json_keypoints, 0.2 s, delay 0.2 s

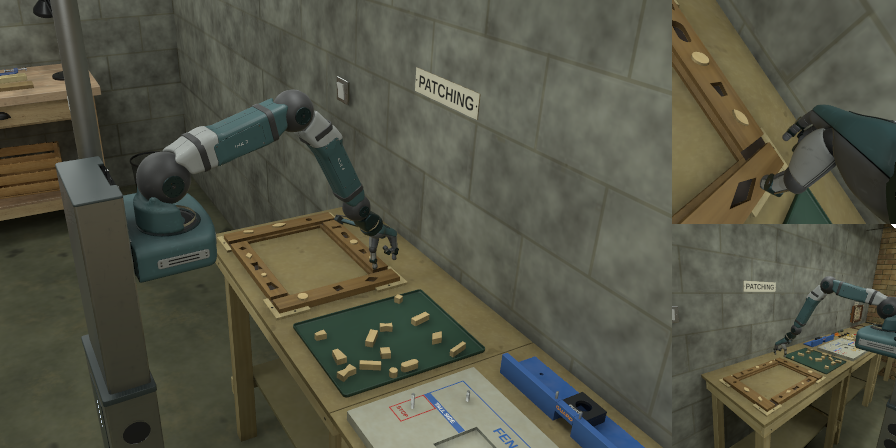R 688 83 67, 2 -8 -100, 97 23 0, 42, tips 15 8 124, 15 86 125, 7 44 74. Base. Camera -254 -1377 1073, 42 78 -46, 88 -47 0
{"arm": {"points": [685.4, 93.5, 187.0, 657.8, 76.3, 67.4, 717.9, 90.4, 67.4], "thumb": [14.6, 8.2, 124.0], "index": [14.7, 86.2, 125.4], "middle": [6.6, 43.5, 74.2]}, "base": [0.0, 0.0, 0.000]}

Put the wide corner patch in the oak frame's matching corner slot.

{"arm": {"points": [679.3, -8.5, 185.1, 653.8, -38.7, 67.7, 713.9, -26.5, 67.5], "index": [14.8, 84.9, 125.7], "middle": [6.6, 43.6, 74.3]}, "base": [0.0, 0.0, 0.001]}
